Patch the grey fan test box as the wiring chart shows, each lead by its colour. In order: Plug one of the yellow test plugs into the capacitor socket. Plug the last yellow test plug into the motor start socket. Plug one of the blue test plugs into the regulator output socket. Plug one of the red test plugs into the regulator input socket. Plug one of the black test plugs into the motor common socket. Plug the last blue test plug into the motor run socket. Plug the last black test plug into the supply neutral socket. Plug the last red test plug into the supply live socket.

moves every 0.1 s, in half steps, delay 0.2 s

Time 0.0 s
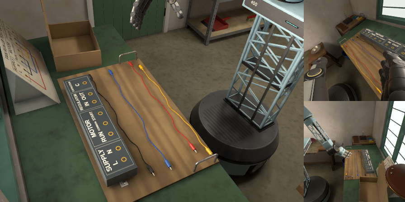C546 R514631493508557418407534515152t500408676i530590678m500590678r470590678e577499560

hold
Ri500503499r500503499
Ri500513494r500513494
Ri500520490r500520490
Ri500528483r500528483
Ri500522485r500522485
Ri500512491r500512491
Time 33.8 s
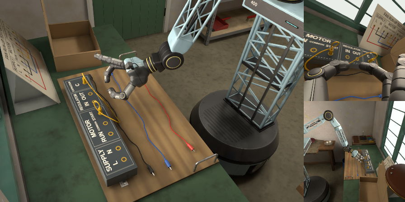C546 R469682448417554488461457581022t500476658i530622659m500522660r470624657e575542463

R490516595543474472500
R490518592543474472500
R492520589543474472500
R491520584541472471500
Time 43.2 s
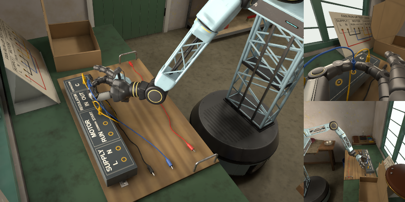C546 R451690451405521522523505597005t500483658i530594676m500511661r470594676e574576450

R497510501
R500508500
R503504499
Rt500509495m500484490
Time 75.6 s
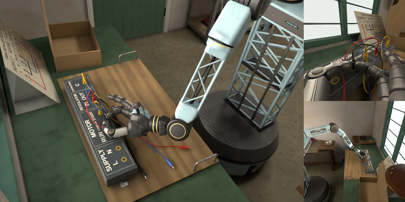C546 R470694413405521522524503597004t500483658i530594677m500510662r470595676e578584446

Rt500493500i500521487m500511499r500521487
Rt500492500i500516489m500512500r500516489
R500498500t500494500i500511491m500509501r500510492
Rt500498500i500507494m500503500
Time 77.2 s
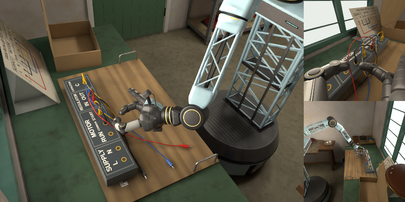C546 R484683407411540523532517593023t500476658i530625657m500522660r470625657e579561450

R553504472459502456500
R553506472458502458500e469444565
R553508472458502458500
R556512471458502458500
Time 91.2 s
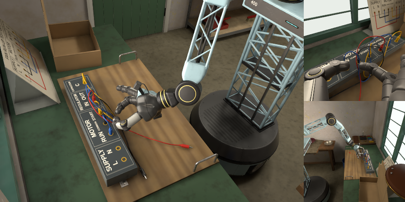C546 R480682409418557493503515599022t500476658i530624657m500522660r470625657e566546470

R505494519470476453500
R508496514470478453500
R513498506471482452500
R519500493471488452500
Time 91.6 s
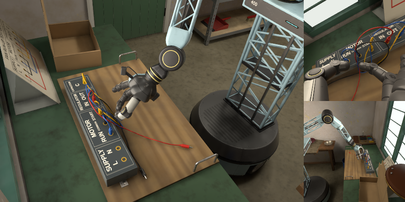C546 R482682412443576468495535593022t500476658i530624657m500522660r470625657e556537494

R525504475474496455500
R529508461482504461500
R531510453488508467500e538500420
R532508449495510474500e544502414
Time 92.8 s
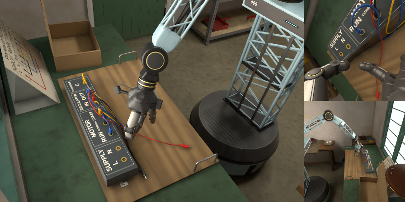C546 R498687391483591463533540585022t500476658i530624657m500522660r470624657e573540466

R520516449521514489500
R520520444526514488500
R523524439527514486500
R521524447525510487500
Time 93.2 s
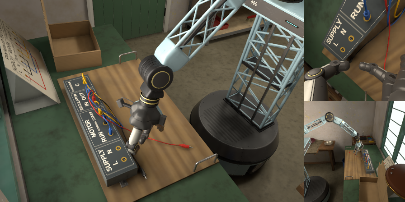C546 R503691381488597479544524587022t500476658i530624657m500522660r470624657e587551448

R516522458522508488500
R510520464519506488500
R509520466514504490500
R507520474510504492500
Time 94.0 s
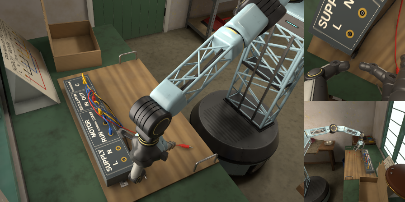C546 R509699366502600505554494584022t500476658i530624657m500522660r470624657e586592439

hold
R500500500
hold
hold
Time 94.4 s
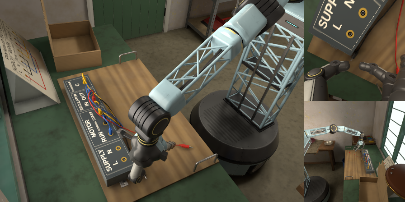C546 R508699366503600505554495584022t500476658i530624657m500522660r470624657e585593439

hold
R501498498
hold
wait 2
R501502503500494500500
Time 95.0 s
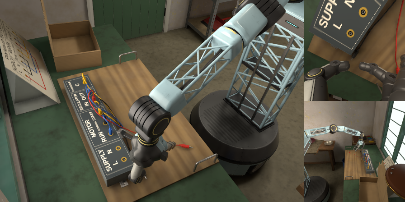C546 R509698366503600505554495584022t500476658i530624657m500522660r470624657e586593439

R501508506500488500500
R501522506500486500500
R502534504500488500500
R501542503
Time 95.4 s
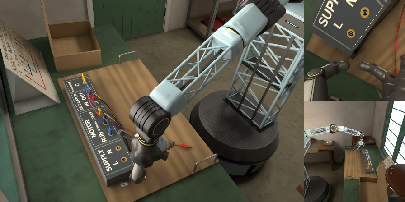C546 R509700367502600505549495587022t500476658i530624657m500522660r470624657e586592439

R502540501500498500500
R500530500
R502518501
R506508506
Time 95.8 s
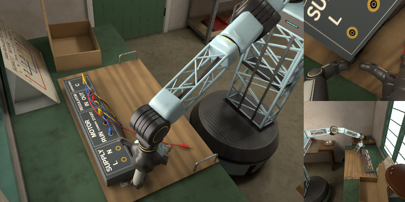C546 R509709367502600505545494589022t500476658i530624657m500522660r470624657e585600440

R513500510498498499500
R521500515500496500500
R525500520500494500500
R527498524500494500500
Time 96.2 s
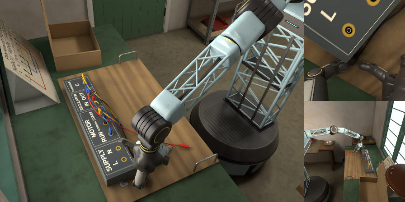C546 R511710368503600505544495590022t500476658i530624657m500522660r470624657e586597439

R522496525500494500500
R514488518501496498500
R506482513502498497500
R489478507501498491500
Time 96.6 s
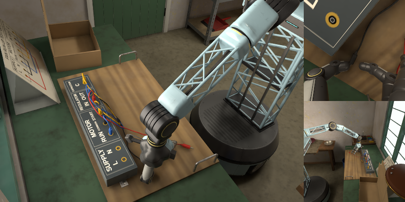C546 R516709373503600504540495592022t500476658i530624657m500522660r470624657e592583436

R477478502500500486500
R474484500500502486500
R480490502500500488500
R490496501500500493500
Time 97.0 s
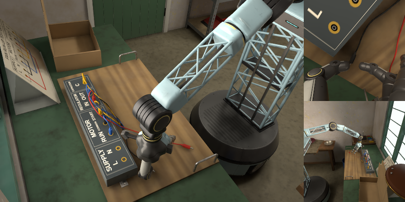C546 R514705374509599504539493592022t500476658i530624657m500522660r470624657e588584438

hold
hold
hold
hold
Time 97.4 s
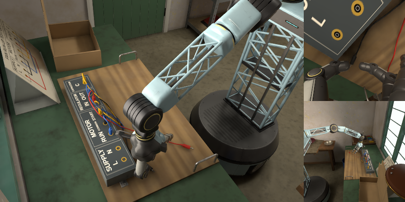C546 R512704374513599504539491592022t500476658i530624657m500522660r470624657e582590442

R499506502495496490500t500499500m500501500
R496514502492492479500
R494524506491492476500
R495526504492494479500t500499500
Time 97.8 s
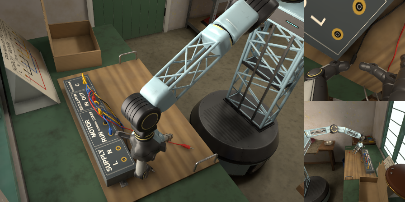C546 R512704374518598503537491593023t500476658i530624657m500522660r470624657e581591443

R501522503493496484500
R500518504
R500510500
R502508501
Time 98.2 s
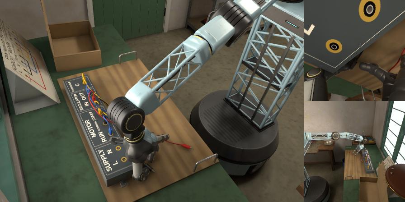C546 R511709375530595499532491594024t500476657i530624657m500523660r470624657e571611452

hold
Rt500498502
Rm500499500
Rt500502502m500496500
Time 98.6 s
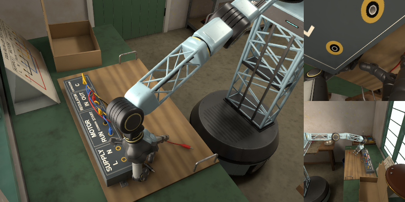C546 R511709375530595498532492594023t500476656i530624657m500523660r470624657e571613453

Rt500503502m500495500
Rt500503501m500495500
Rt500503501m500495500
Rt500503501m500495500
Rm500495500
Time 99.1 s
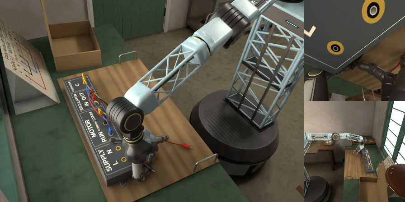C546 R511709374530595498532492595016t500479657i530624657m500518660r470624657e570613453

Rt500503501m500495500
Rt500503501m500499500
Rt500500499i500499501m500498498r500499501
Rt500501499i500496504m500495497r500496503
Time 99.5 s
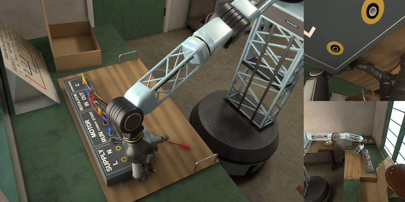C546 R511709374530595498532492594009t500481657i530624657m500513661r470624657e570613453

Rt500502498i500493506m500492495r500493506
Rt500504499i500492506m500492496r500493506
Ri500492506m500493497r500492506
Ri500492506r500492506
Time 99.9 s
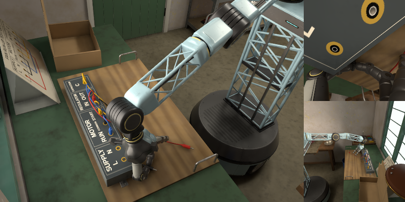C546 R511709375530595498532492594007t500481657i530621660m500511659r470621660e570613453

Ri500492505r500492506
Ri500492505r500492505
Rt500505498i500492505m500493497r500493504
Ri500492505r500496502
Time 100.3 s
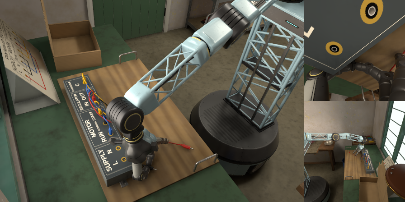C546 R511709375530595499532491594006t500481657i530614665m500511659r470612667e570614453

Ri500492505r500495503
Ri500492505r500494503
hold
hold
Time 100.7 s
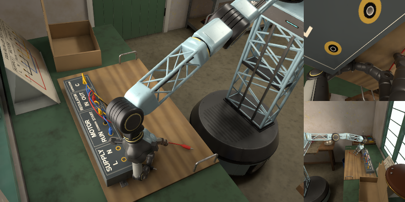C546 R511709375530595499532490594006t500482657i530612666m500510659r470605672e570614453

R501500498i500492505r500496502
R501490498t500509496m500487493r500499500
R499480497497500501500t500514493i500492505m500479487r500501499
R497470498t500516491i500492505m500476484r500500499
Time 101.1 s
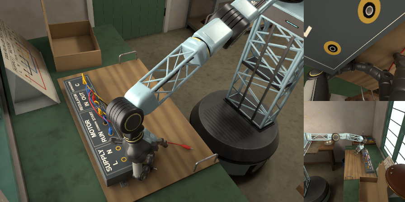C546 R511709375531595500532490594006t500482657i530611667m500510659r470599675e571613453

R496468502492500502500t500514493i500492504m500480488r500497501
R498468503486502503500t500510495i500491504m500485491r500493503
R498466503485504505500t500509495i500492504m500486492r500495503
R496466507481504507500t500510494m500483490r500498501
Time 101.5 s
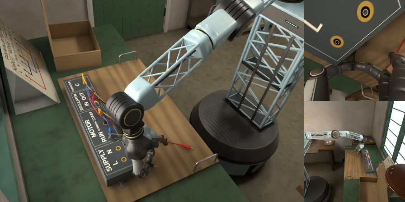C546 R511704375530595497532493595005t500482658i530601673m500511660r470597675e572601450

R495462508478504510500t500511494i500498501m500482489
R496458510477504511500m500483490e515390509
R495458508475502513500t500512493m500481488r500501500e516402512
R491456511474500519500t500511494m500483490r500500501e515396521
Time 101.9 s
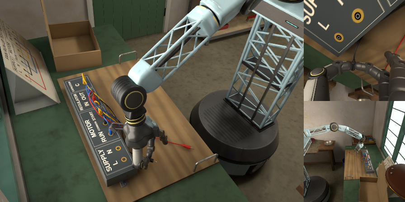C546 R510697376525595482534508594005t500482658i530594677m500511660r470593677e574577450

R488450516473500525500t500509495i500499500m500486492r500499500
R487448518473500533500t500511493i500501500m500483489r500499500
R484450518476496539500t500513492i500501500m500480487r500501499
R481454519482494545500t500515491m500477485
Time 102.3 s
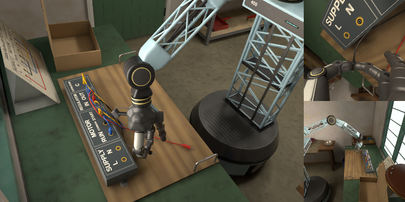C546 R508687377512592464532531590005t500482658i530593677m500511660r470593677e577554455

R482462517488496542500t500516490m500475483
R484470514496498537500
R485478512498498534500m500475482
R484482514501498536500
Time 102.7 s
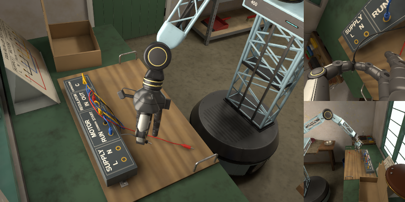C546 R504677381484585450514552584004t500483658i530594677m500510660r470594676e574534470

R479482515505498541500e450496570
R479482511508500545500e469502542
R480484506512504550500e498504499
R477490507517508553500e518512464
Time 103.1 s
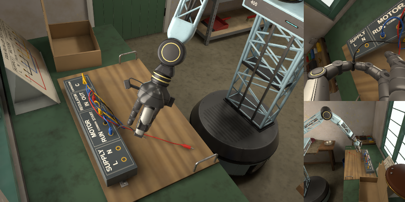C546 R499673384461578452498552586004t500483658i530594677m500510660r470594676e566532482

R474500508524512552500e532526433
R474508505527518552500
R476512501528524550500
R479518499528528546500
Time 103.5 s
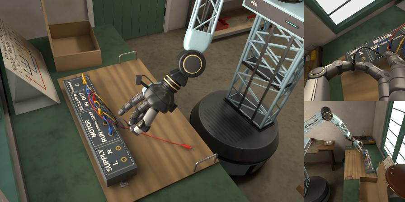C546 R493671386432564465486536592004t500483658i530594677m500510660r470594676e572536471

R482524496529534541500
R483530494526536537500
R485534491522536533500
R485536491520536529500e537634429
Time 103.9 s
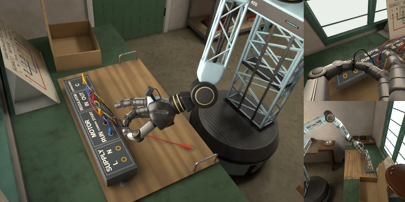C546 R489674387412547489496516599004t500483658i530594677m500510660r470594676e580548455

R486534492515530521500e532622445
R493530489509522515500
R494518494505512510500m500475483
Rt500514491m500478485
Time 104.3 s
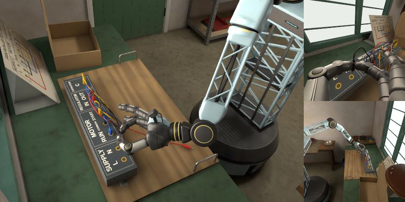C546 R485681386406528519520501598004t500483658i530594677m500510660r470594676e587578440

Rt500511494i500498501m500482489r500498501
Rt500508496i500497501m500488493r500497501
Ri500498500r500499501
Ri500500499
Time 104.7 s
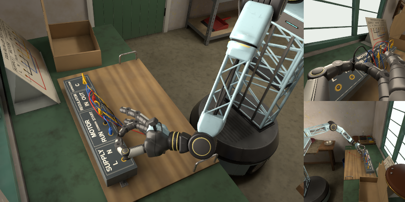C546 R485683386406525522523500597005t500483658i530593677m500510660r470593677e587581439

R500500500i500502499r500502499
R500506500502502501500
R501512498503504502500
R500522496505506503500
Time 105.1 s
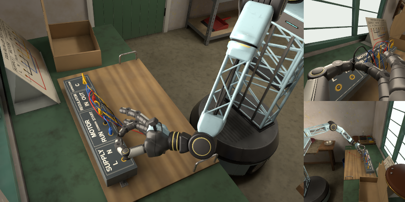C546 R484683385406525522523500597005t500482658i530593677m500510660r470593677e587582439

R500524496507506504500
R501524498507504504500
R500518500
R500510500502502501500
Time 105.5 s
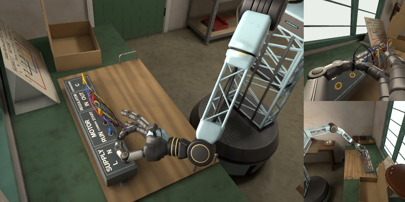C546 R484688385406522528527497596005t500482658i530594676m500510660r470594676e588592437

R498506499
R497506501
R496508502
R496508502
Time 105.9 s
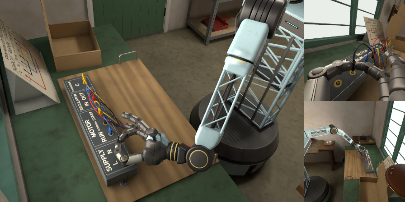C546 R484690385407521529529495596005t500482658i530594676m500510661r470594676e589595437

R500506500
R503504499
R503504499t500509495i500501500m500486491r500501500
R503504499t500510494m500483489
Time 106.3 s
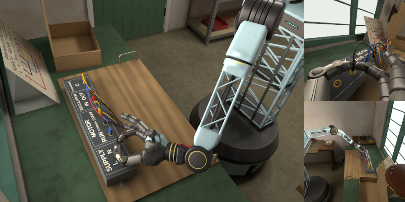C546 R484691385406520529529495596005t500483658i530594676m500511661r470594676e588596437

R503504499t500512493m500481487
Rt500514491m500478485
Rt500515490m500476483
Rt500516490m500475482
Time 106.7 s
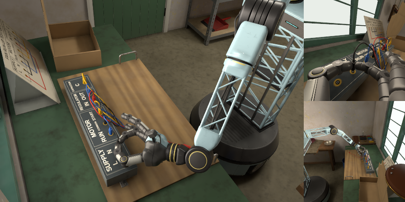C546 R484691385406520529529496596005t500483658i530595676m500511661r470595676e588596437

hold
R503504499
R503508499
R503510499
R503512499
R503512499
R503514499
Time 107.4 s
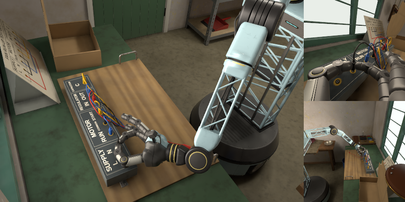C546 R484692385406520529529496596005t500483658i530595676m500511661r470595676e588597437

R503516499
R503518499
R504520500
hold
